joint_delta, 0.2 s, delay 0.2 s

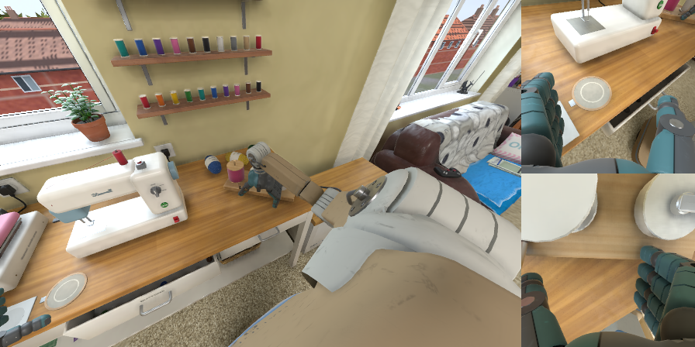R joints 15 36 87 -150 103 -33, 464 -476 50, -2 -11 -99, -82 -56 8, 150, tips 0 -117 168, 43 59 184, 14 59 184, -14 59 184, -43 59 184. L joints 22 38 61 91 -75 19, 602 338 110, 39 -73 -56, -82 -56 16, 156, tips 0 97 180, 43 -93 183, 14 -93 183, -14 -93 183, -43 -93 183. Torso joints 689. Camera 72 -57 700, 53 -53 -66, -71 -71 0

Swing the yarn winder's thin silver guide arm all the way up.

R441559531639366553495t500496497i500501502m500502502r500502502l500502502 L501499501498500502500
